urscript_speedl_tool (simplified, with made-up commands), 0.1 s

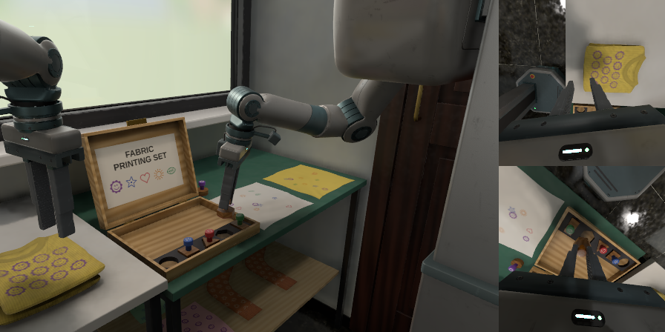R -49 398 856, -17 98 4, -24 0 -97, 22. L -310 299 538, 0 100 0, -87 0 49, 40. Base. Camera 502, 1 33 94, 100 -3 0

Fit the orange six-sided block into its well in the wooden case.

right: speedl(in_tool([0.022, 0.014, 0.080, 0.07, -0.04, -0.04]), a=5)
right: rq_move(227)
left: speedl(in_tool([0.000, 0.000, 0.000, 0.00, 0.00, 0.00]), a=5)
left: rq_move(176)
set_base([0.000, 0.000, 0.00])
